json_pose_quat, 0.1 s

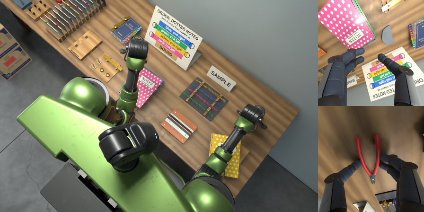R 612 -212 17, -1 1 -100, -96 27 1, 41, tips 0 -31 145, 12 28 145, -12 27 146. L 463 383 212, 13 4 -99, 57 81 11, 30, tips 0 24 146, 12 -23 146, -12 -23 147. Base. Camera 14 -131 1336, 26 23 -94, 65 -76 -1
{"right": {"position": [0.612, -0.212, 0.017], "rotation": [0.002, 0.604, -0.797, -0.006], "gripper": 0.041, "thumb": [0.000, -0.031, 0.145], "index": [0.012, 0.028, 0.145], "middle": [-0.012, 0.027, 0.146]}, "left": {"position": [0.463, 0.383, 0.212], "rotation": [0.055, 0.305, 0.950, 0.040], "gripper": 0.030, "thumb": [0.000, 0.024, 0.146], "index": [0.012, -0.023, 0.146], "middle": [-0.012, -0.023, 0.147]}, "base": [0.000, 0.000, 0.000]}

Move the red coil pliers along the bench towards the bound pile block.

{"right": {"gripper": 0.084, "thumb": [0.000, -0.056, 0.145], "index": [0.012, 0.055, 0.145], "middle": [-0.012, 0.049, 0.146]}, "left": {"gripper": 0.031, "thumb": [0.000, 0.025, 0.145], "middle": [-0.012, -0.024, 0.147]}}
